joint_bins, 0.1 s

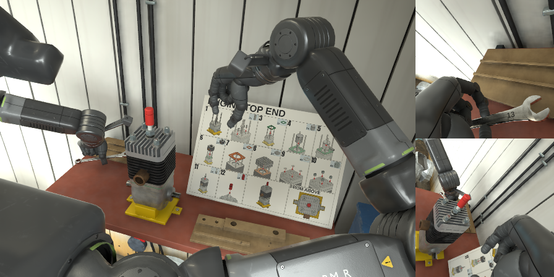R joints 116 65 -66 109 115 -77 -2, 436 -206 352, 10 14 -98, 56 81 18, 20, tips 16 22 124, 15 71 125, 6 43 74, -10 40 66, -22 39 59. L joints 104 36 -111 97 55 -81 119, 589 217 26, 7 -7 -99, -67 -74 0, 1, tips 16 -35 106, 23 -56 108, 6 -45 63, -10 -43 56, -22 -42 51. Torso joints 187. Base. Camera -108 -326 633, 82 23 -52, 30 -95 5

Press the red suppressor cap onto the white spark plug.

128 128 128 128 128 128 128 53 128 128 128 128 128 128 128 128 128 128 128 128 128 128 128 128 128 128 128 128 128 128 0 129 130 129 128 127 129 128 128 128 128 128 128 128 128 128 128 128 128 128
